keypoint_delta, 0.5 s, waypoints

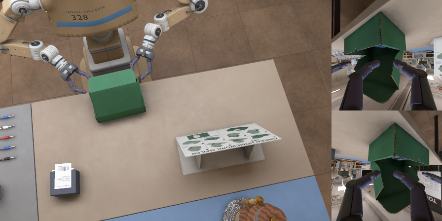R -378 1420 610, 70 43 -56, 62 2 79, 30, tips 0 -24 146, 0 23 146. L -125 1419 678, -32 43 -84, 93 -1 -36, 30, tips 0 24 146, 0 -23 147. Base. Camera 1545, 1 94 33, 100 -1 0

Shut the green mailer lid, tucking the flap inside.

R446455434529552580491550608i500500500 L581456470433551555452549598i500500500 B500500500
